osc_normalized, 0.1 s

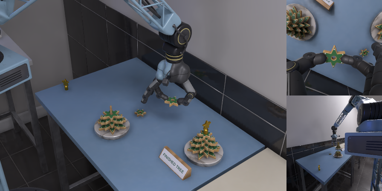R 502 -484 149, 0 -1 -100, -27 96 -1, 33, tips 0 -31 158, 30 100 174, 0 26 160, -30 100 173. Camera -445 -1141 971, 63 53 -57, 64 -77 -1

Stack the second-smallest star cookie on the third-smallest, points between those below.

[-0.085, 0.125, -0.003, 0.000, 0.000, 0.000, 0.76, 0.000, 0.000, 0.000, 0.000, 0.000, 0.000, 0.000, 0.000, 0.000, 0.000, 0.000, 0.000]
